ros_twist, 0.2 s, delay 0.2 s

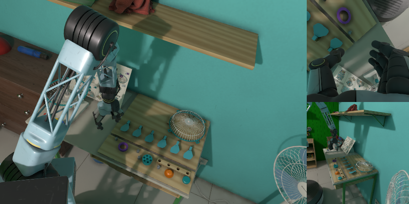R 479 -267 161, 0 1 -100, -21 98 1, 75, tips 0 -52 176, 30 47 178, 0 46 178, -30 47 178. Camera -314 -244 1151, 67 -22 -71, -18 -97 14

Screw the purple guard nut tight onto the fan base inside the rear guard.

twist: {linear: {x: -0.114, y: -0.112, z: -0.112}, angular: {x: 0.00, y: 0.03, z: 0.52}}
gripper: {position: 0.074}
thumb: {thumb_x: 0.000, thumb_y: 0.000, thumb_z: 0.000}
index: {index_x: 0.000, index_y: 0.005, index_z: -0.002}
middle: {middle_x: 0.000, middle_y: 0.000, middle_z: 0.000}
ring: {ring_x: 0.000, ring_y: 0.000, ring_z: 0.000}
